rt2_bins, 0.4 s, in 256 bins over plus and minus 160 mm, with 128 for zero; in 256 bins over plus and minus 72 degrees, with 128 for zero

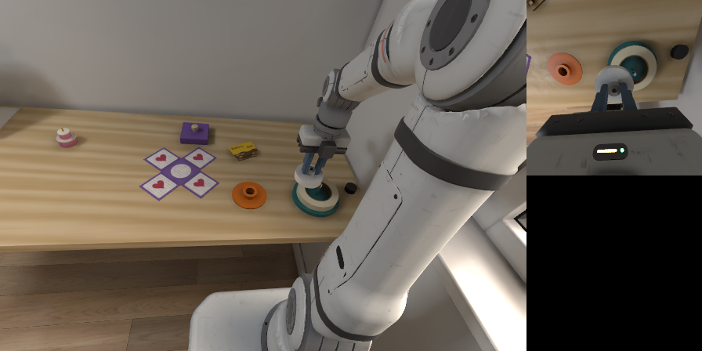R 412 -70 125, 0 1 -100, 0 -100 -1, 23. Camera -52 179 579, 68 -18 -71, -12 -98 14

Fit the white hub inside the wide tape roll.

0 130 97 117 128 128 128 228
